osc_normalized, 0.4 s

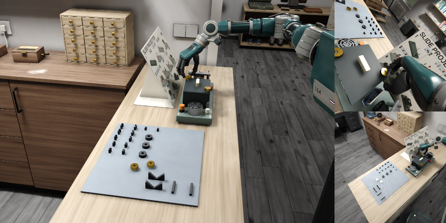R 405 -555 138, 1 0 -100, 96 27 2, 34, tips 15 23 125, 24 74 126, 6 71 126, -10 40 66, -21 39 59. Base. Camera 673 780 695, -11 -87 -49, -99 12 2

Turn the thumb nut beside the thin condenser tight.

[0.087, 0.225, 0.003, 0.000, 0.000, 0.000, 0.34, 0.000, 0.000, 0.000, -0.001, -0.006, -0.003, 0.000, 0.013, 0.006, 0.000, 0.000, 0.000, 0.000, 0.000, 0.000, -0.001, -0.004, -0.004]
